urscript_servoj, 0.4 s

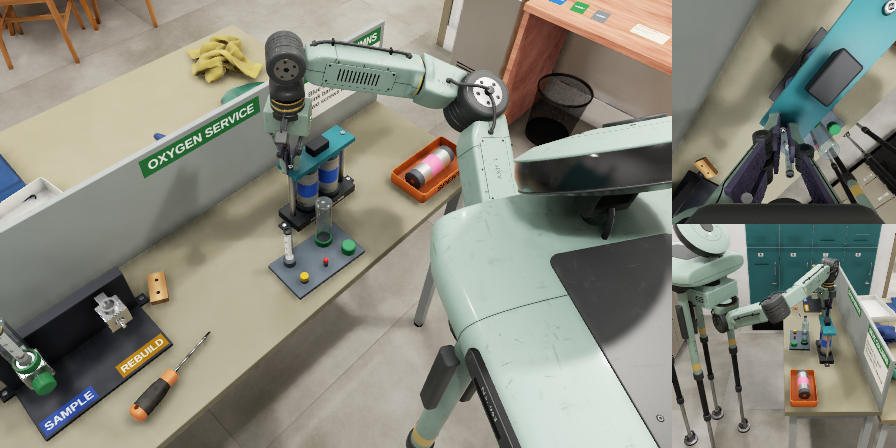R joints 14 116 -76 91 117 -102 103, 617 298 191, 0 0 -100, -34 -94 0, 8. Torso joints 612. Base. Camera -168 407 961, 61 -16 -78, -23 -97 3
servoj([0.2434, 2.0199, -1.3204, 1.5898, 2.0364, -1.7877, 1.8053])
rq_move(239)
set_torso([0.612])
set_base([0.000, 0.000, 0.0000])

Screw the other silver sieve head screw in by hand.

servoj([0.2403, 2.0205, -1.3230, 1.5858, 2.0379, -1.7875, 2.2312])
rq_move(206)
set_base([0.000, 0.000, 0.0001])
